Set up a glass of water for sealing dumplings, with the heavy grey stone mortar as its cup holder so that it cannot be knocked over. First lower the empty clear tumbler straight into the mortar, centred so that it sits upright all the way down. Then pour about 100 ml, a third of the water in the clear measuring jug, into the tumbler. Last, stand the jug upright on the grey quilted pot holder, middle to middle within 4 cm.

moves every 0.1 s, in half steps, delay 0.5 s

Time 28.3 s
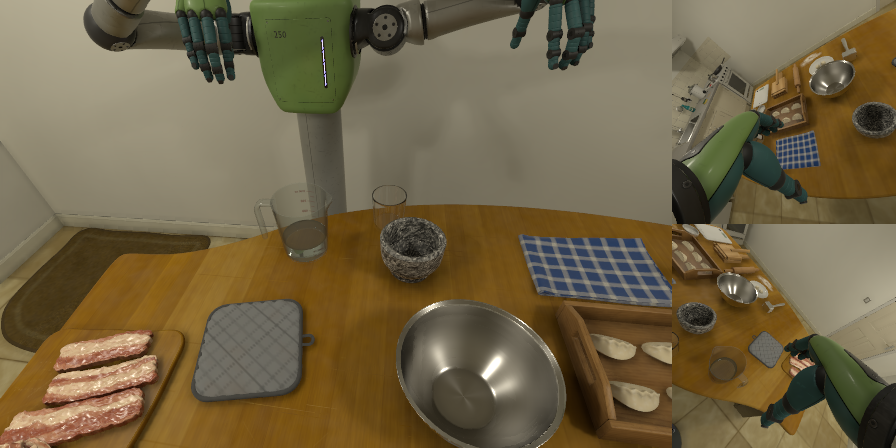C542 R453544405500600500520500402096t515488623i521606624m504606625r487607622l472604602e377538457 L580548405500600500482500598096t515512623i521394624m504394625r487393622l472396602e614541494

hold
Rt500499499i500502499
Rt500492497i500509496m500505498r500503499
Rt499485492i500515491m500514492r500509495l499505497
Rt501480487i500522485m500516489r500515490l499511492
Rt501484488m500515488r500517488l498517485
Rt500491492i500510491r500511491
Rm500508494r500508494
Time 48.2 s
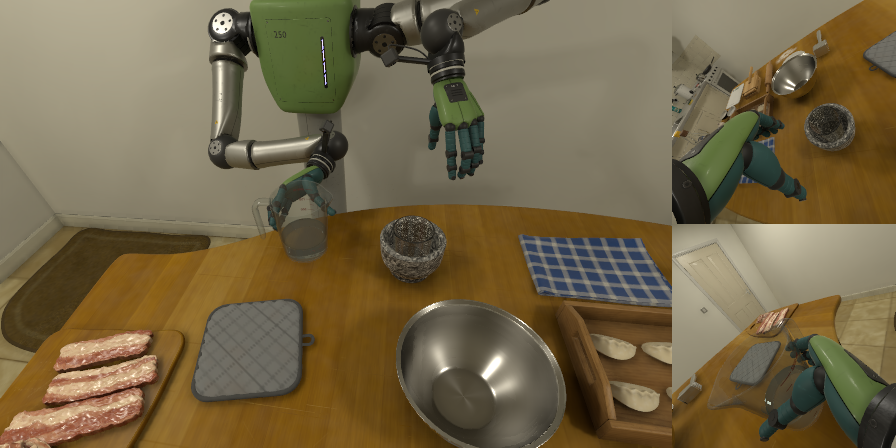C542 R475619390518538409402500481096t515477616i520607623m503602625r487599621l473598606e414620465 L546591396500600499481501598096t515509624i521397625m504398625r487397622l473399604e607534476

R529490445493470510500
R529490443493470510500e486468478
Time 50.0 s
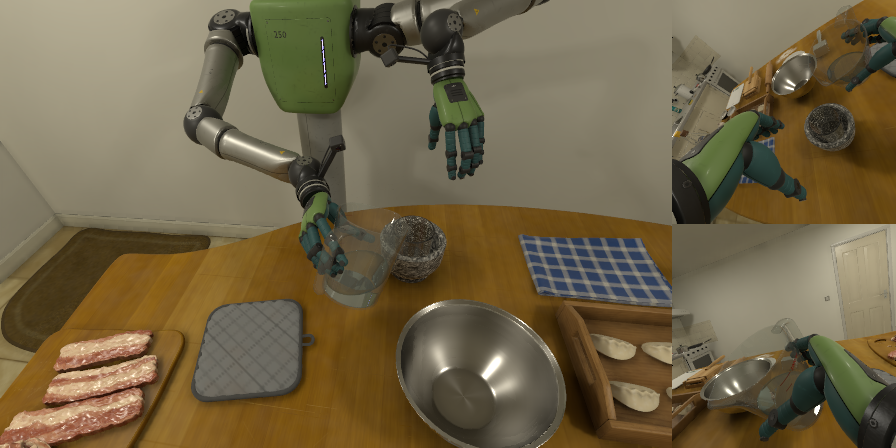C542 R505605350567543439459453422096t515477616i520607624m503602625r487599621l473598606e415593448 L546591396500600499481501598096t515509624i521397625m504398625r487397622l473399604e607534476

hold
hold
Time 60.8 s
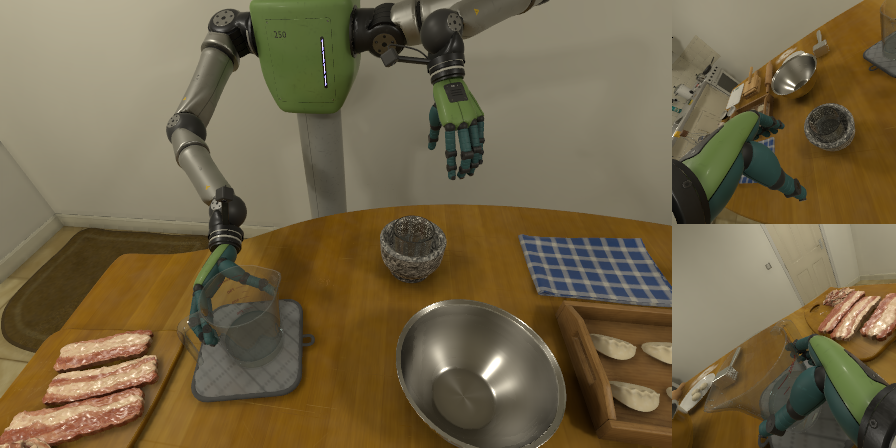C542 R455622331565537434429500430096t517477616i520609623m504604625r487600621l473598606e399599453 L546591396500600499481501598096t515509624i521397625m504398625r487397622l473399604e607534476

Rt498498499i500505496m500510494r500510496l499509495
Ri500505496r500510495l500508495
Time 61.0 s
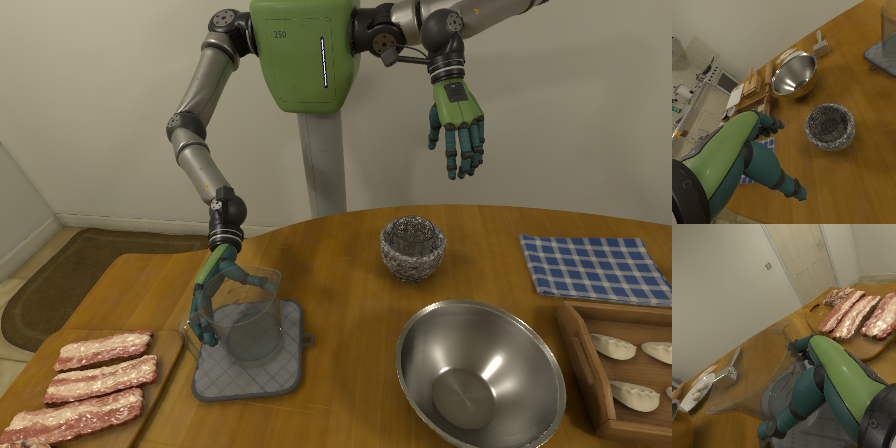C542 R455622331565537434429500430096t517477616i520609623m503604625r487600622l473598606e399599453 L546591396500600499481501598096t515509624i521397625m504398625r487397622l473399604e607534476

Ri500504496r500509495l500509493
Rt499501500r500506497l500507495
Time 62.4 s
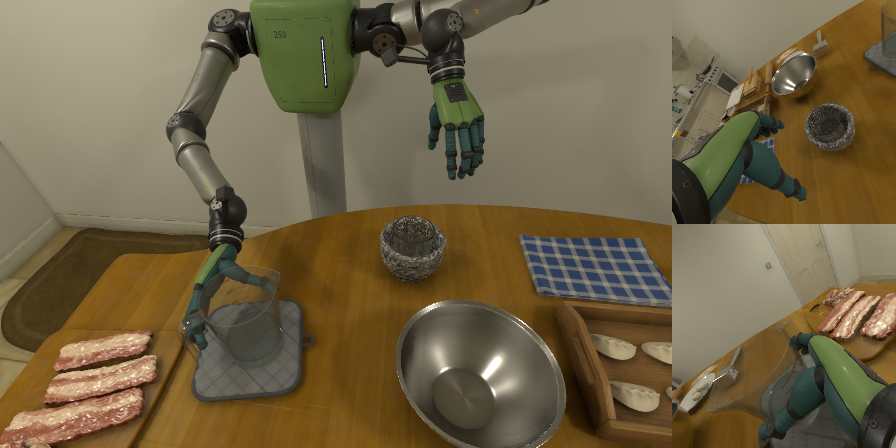C542 R455622331565537434429500430096t515477617i521618617m504617619r487618615l472615595e397599454 L546591396500600499481501598096t515509624i521397625m504398625r487397622l473399604e607534476

R459494553501488498500e421492535
R454486554500482500500
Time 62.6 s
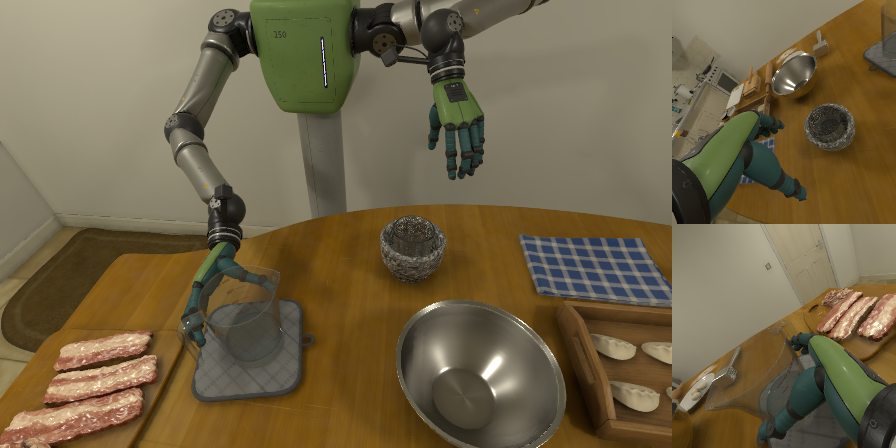C542 R453622333565537434429500430096t515477617i521618617m504617619r487618615l472615595e394600455 L546591396500600499481501598096t515509624i521397625m504398625r487397622l473399604e607534476

R455480552500476500500
R464472543500480500500
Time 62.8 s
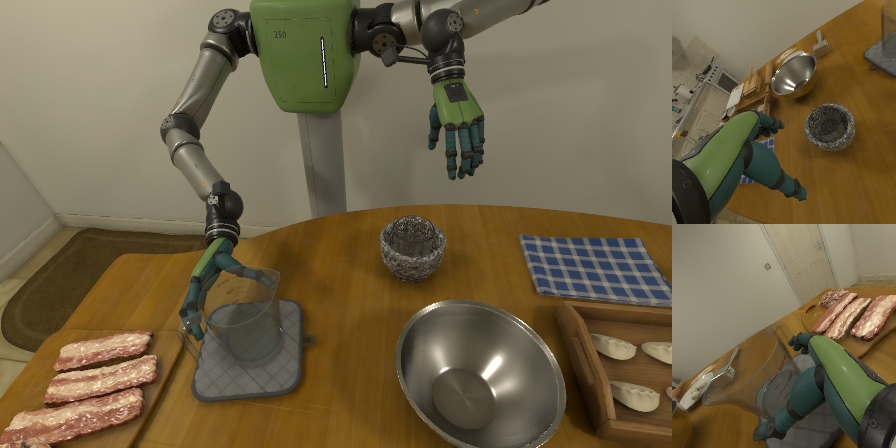C542 R451622337565537434429499430096t515477617i521618617m504617619r487618615l472615595e389601458 L546591396500600499481501598096t515509624i521397625m504398625r487397622l473399604e607534476

R474464532500488500500
R483462521
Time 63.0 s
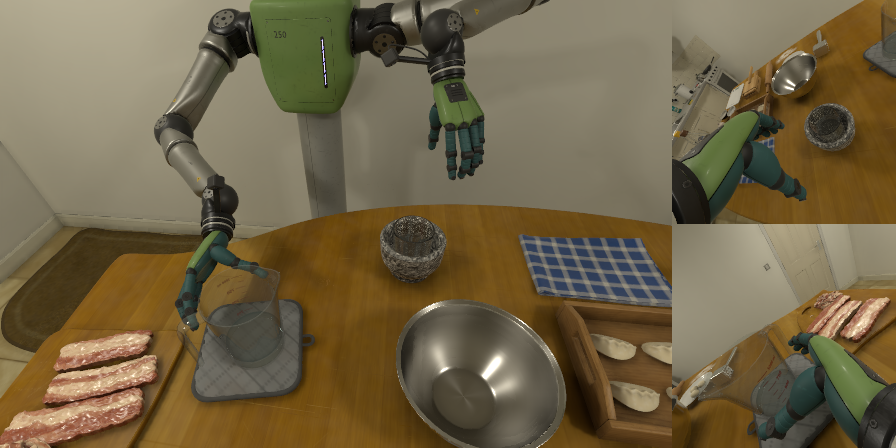C542 R445621344568537436431500427096t515477617i521618617m504617619r487618615l472615595e380601462 L546591396500600499481501598096t515509624i521397625m504398625r487397622l473399604e607534476

R489468514e477470507
R493478510
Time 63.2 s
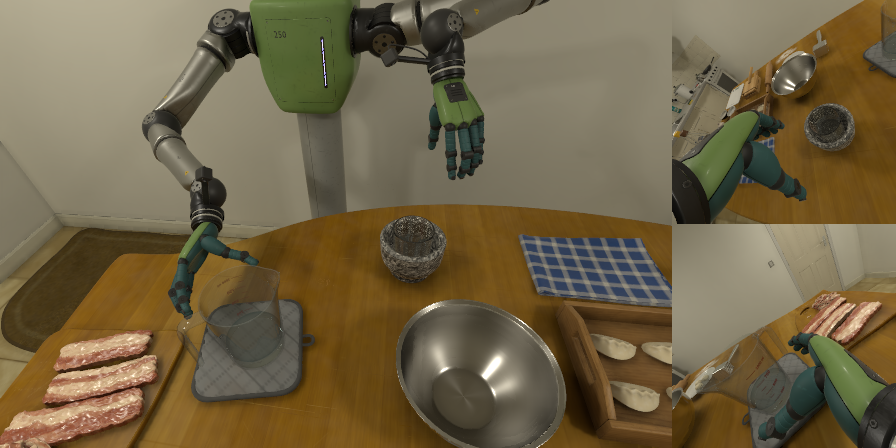C542 R442620348571537440436500423096t515477617i521618617m504617619r487618615l472615595e372598466 L546591396500600499481501598096t515509624i521397625m504398625r487397622l473399604e607534476

R495486506
hold
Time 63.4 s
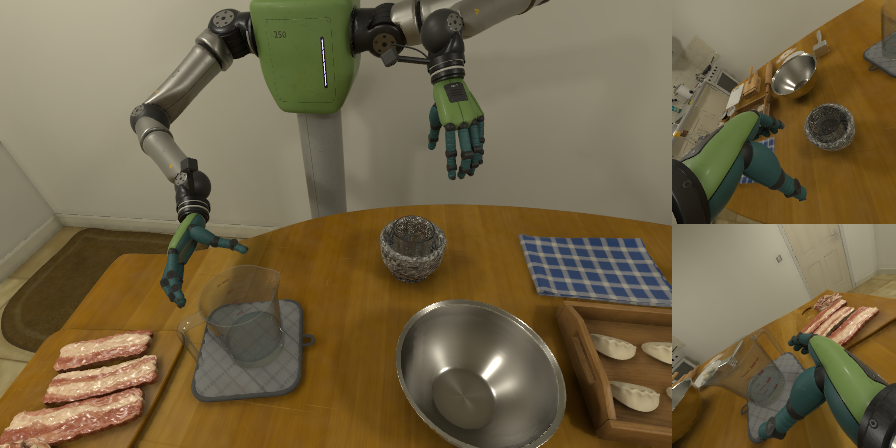C542 R438616353575537445441500419096t515477617i521618617m504617619r487618615l472615595e366594469 L546591396500600499481501598096t515509624i521397625m504398625r487397622l473399604e607534476

hold
hold
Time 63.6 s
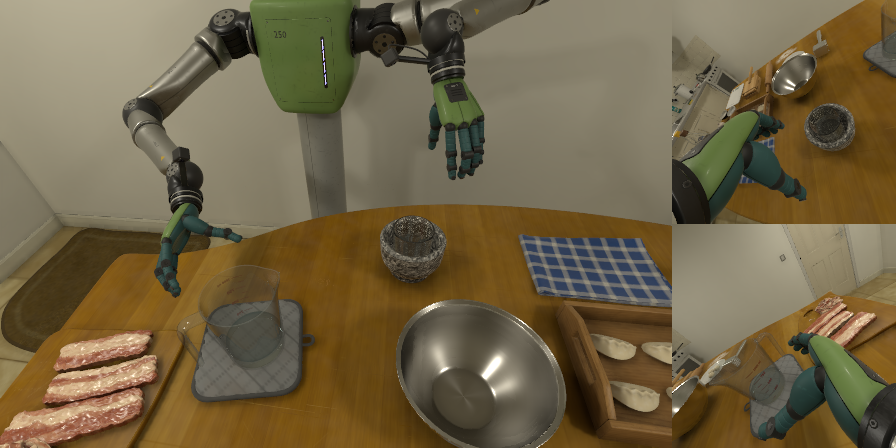C542 R437613355576537446442500419096t515477617i521618617m504617619r487618615l472615595e363591470 L546591396500600499481501598096t515509624i521397625m504398625r487397622l473399604e607534476

hold
hold
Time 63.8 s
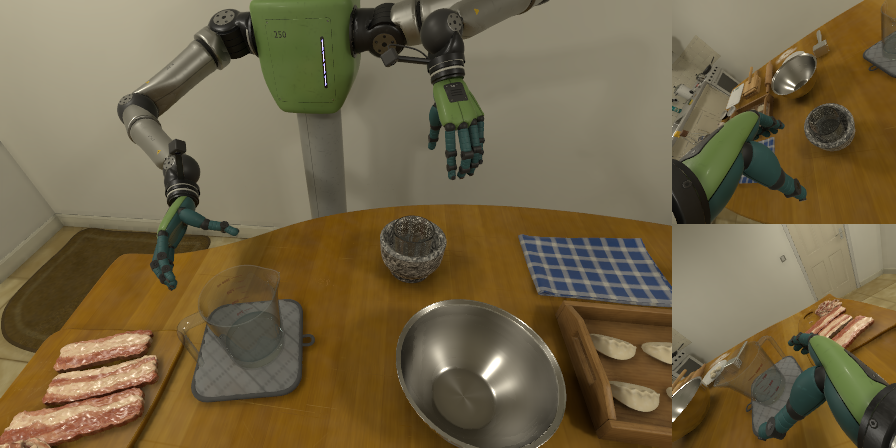C542 R436611356576537446442500419096t515477617i521618617m504617619r487618615l472615595e362590470 L546591396500600499481501598096t515509624i521397625m504398625r487397622l473399604e607534476

hold
hold
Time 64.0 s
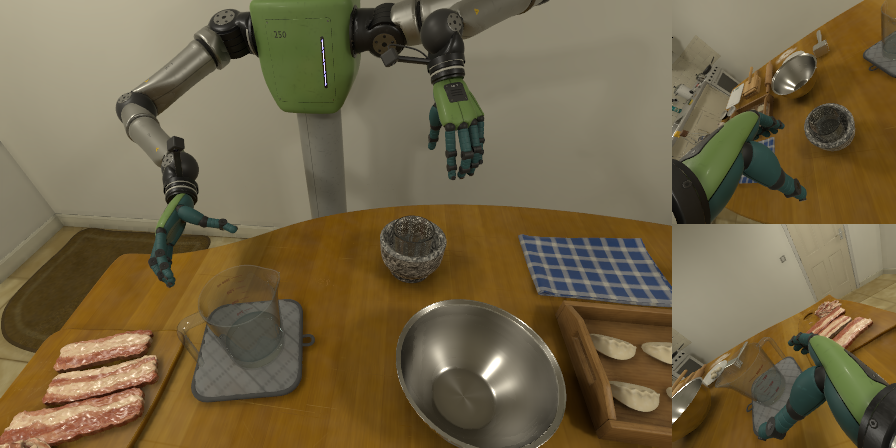C542 R436610356576537446442500419096t515477617i521618617m504617619r487618615l472615595e362590470 L546591396500600499481501598096t515509624i521397625m504398625r487397622l473399604e607534476

hold
hold
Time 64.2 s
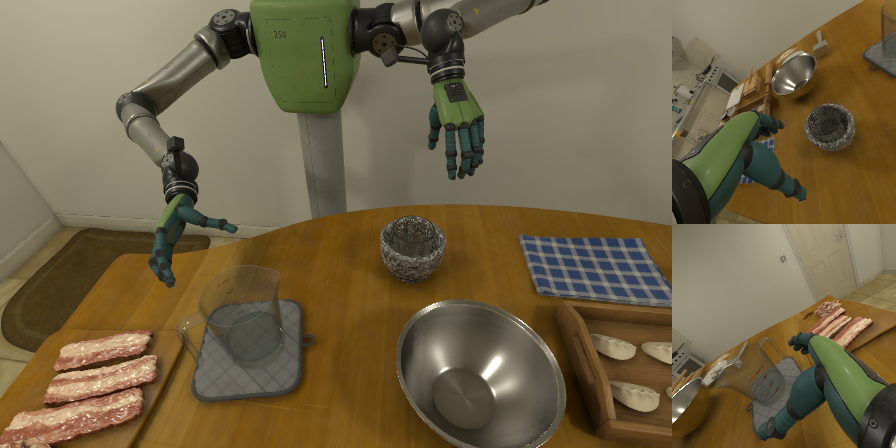C542 R436610356576537446442500419096t515477617i521618617m504617619r487618615l472615595e362590470 L546591396500600499481501598096t515509624i521397625m504398625r487397622l473399604e607534476

hold
hold
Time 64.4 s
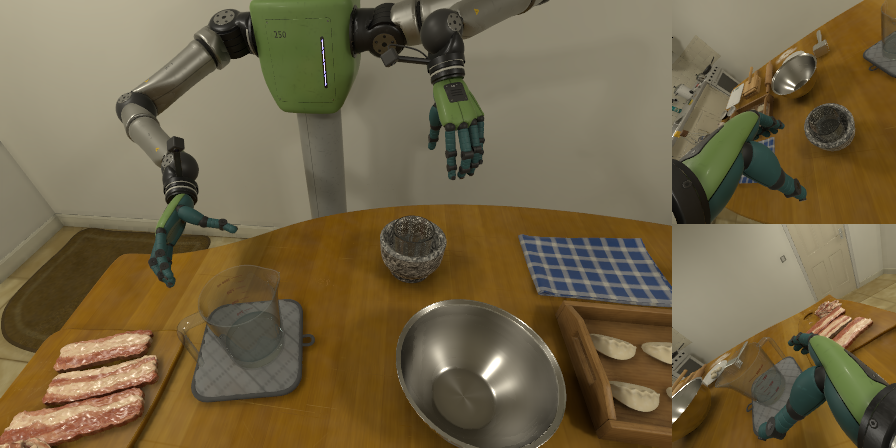C542 R436610356576537446442500419096t515477617i521618617m504617619r487618615l472615595e362590470 L546591396500600499481501598096t515509624i521397625m504398625r487397622l473399604e607534476

R500498500
hold
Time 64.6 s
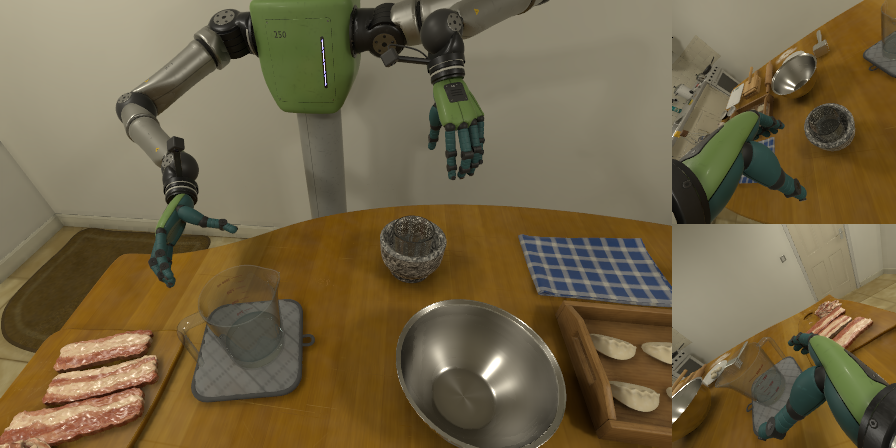C542 R436610356576537446442500419096t515477617i521618617m504617619r487618615l472615595e362590470 L546591396500600499481501598096t515509624i521397625m504398625r487397622l473399604e607534476

R500500500
hold
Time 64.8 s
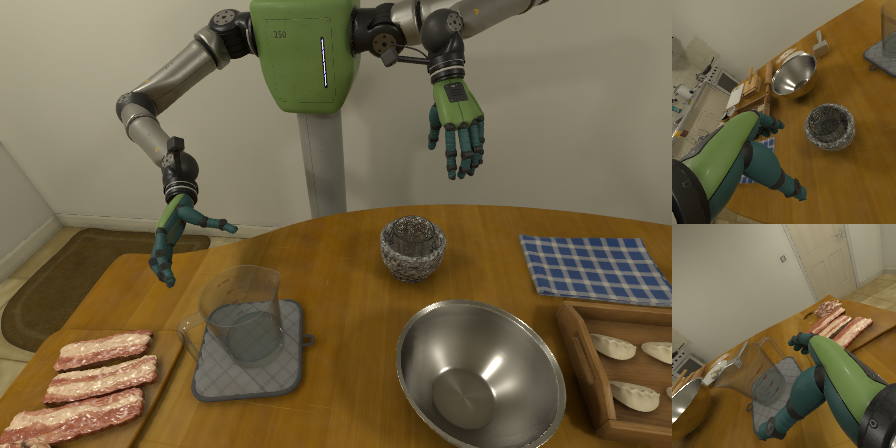C542 R436610356576537446442500419096t515477617i521618617m504617619r487618615l472615595e362590470 L546591396500600499481501598096t515509624i521397625m504398625r487397622l473399604e607534476

hold
hold
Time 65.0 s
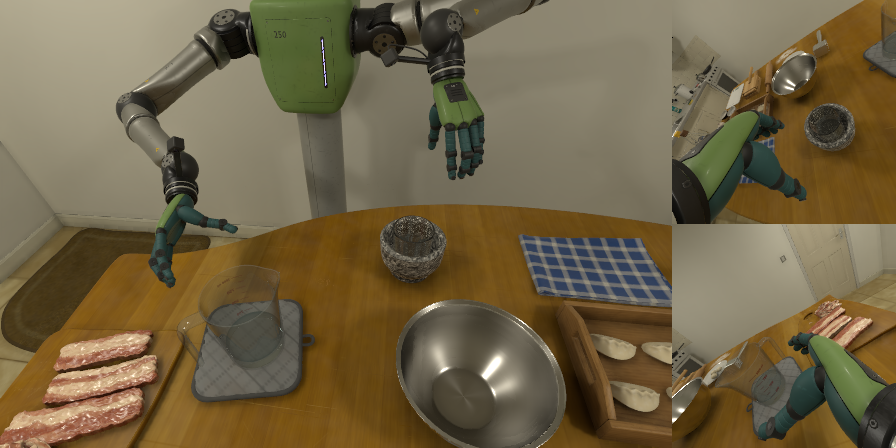C542 R436610356576537446442500419096t515477617i521618617m504617619r487618615l472615595e362590470 L546591396500600499481501598096t515509624i521397625m504398625r487397622l473399604e607534476

hold
hold
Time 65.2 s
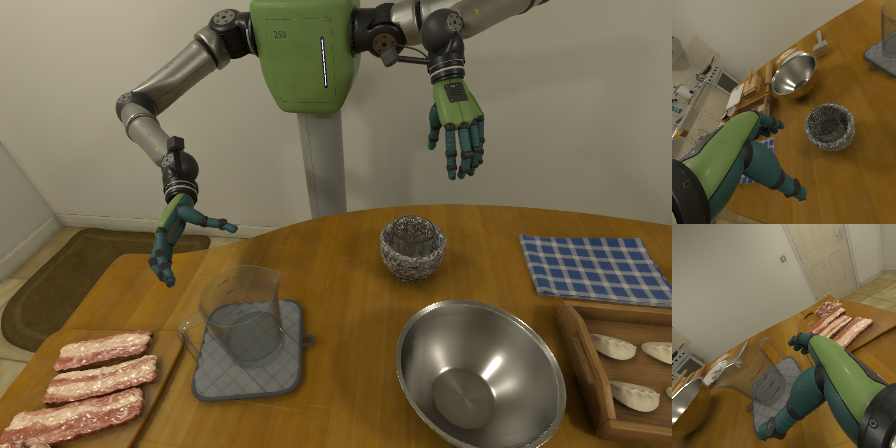C542 R436610356576537446442500419096t515477617i521618617m504617619r487618615l472615595e362590470 L546591396500600499481501598096t515509624i521397625m504398625r487397622l473399604e607534476

hold
hold
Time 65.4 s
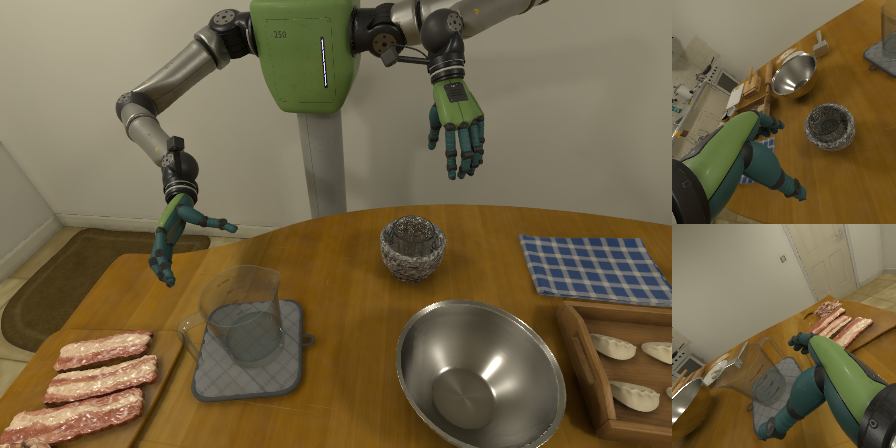C542 R436610356576537446442500419096t515477617i521618617m504617619r487618615l472615595e362590470 L546591396500600499481501598096t515509624i521397625m504398625r487397622l473399604e607534476

done
